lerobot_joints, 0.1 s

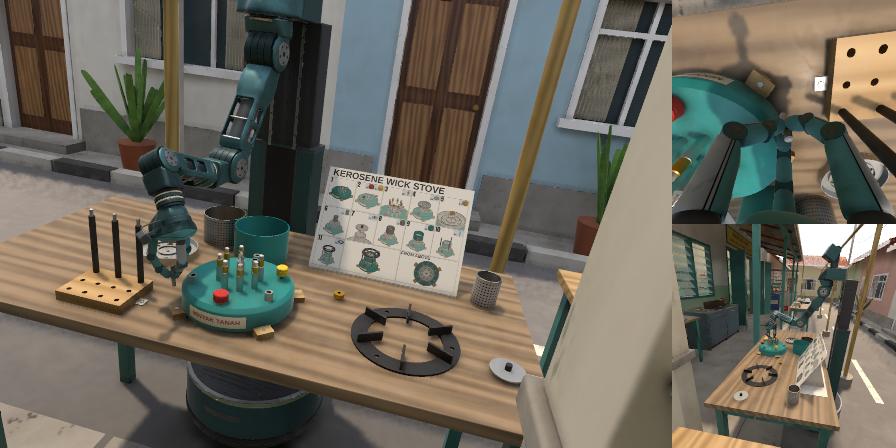R joints 3 24 84 35 -88 122, 547 35 81, 0 0 -100, -50 -86 0, 5, tips 0 -7 150, 10 6 151, -11 6 152. Torso joints 704. Base. Camera 1309 621 595, -89 -26 -36, -32 94 12
{"j1.pos": 3.4, "j2.pos": 24.3, "j3.pos": 84.1, "j4.pos": 35.0, "j5.pos": -88.2, "j6.pos": 122.0, "grip.pos": 3, "thumb_x.pos": 0.0, "thumb_y.pos": -7.3, "thumb_z.pos": 149.6, "index_x.pos": 10.2, "index_y.pos": 5.9, "index_z.pos": 151.1, "middle_x.pos": -11.1, "middle_y.pos": 6.4, "middle_z.pos": 151.9, "t1.pos": 704.2, "forward.pos": 0.0, "left.pos": 0.0, "turn_left.pos": 0.0}

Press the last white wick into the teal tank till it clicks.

{"j1.pos": 3.6, "j2.pos": 24.5, "j3.pos": 83.7, "j4.pos": 35.1, "j5.pos": -88.0, "j6.pos": 121.9, "grip.pos": 26, "thumb_x.pos": -1.0, "thumb_y.pos": 16.4, "thumb_z.pos": 133.5, "index_x.pos": -28.9, "index_y.pos": -12.2, "index_z.pos": 115.0, "middle_x.pos": 30.9, "middle_y.pos": -14.6, "middle_z.pos": 109.9, "t1.pos": 704.2, "forward.pos": 0.1, "left.pos": 0.0, "turn_left.pos": 0.0}
